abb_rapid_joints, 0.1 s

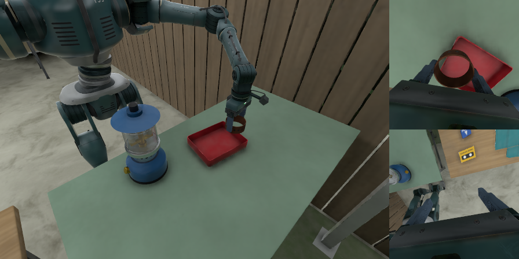R joints 154 -12 118 104 30 75 114, 322 -446 454, 0 0 -100, 0 -100 0, 110. L joints 81 50 -104 79 88 -69 38, 513 338 95, 0 1 -100, 14 -99 -1, 80. Torso joints 436. Base. Camera 858 -179 570, -58 50 -65, 65 76 0
T_ROB_R: MoveAbsJ [153.6,-12.2,118.4,104.0,29.8,75.2,113.7], vmax, fine, tool0;
T_ROB_R: g_MoveTo 110.0;
T_ROB_L: MoveAbsJ [81.4,50.3,-104.3,78.5,88.1,-68.6,37.5], vmax, fine, tool0;
T_ROB_L: g_MoveTo 79.9;
Set_torso [435.9];
Set_base [0.0,0.0,0.0];

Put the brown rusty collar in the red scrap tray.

T_ROB_R: MoveAbsJ [153.7,-12.3,118.4,103.8,29.7,75.5,113.8], vmax, fine, tool0;
T_ROB_L: MoveAbsJ [82.6,47.4,-106.6,85.8,86.3,-67.9,47.9], vmax, fine, tool0;
T_ROB_L: g_MoveTo 72.1;
Set_torso [433.8];
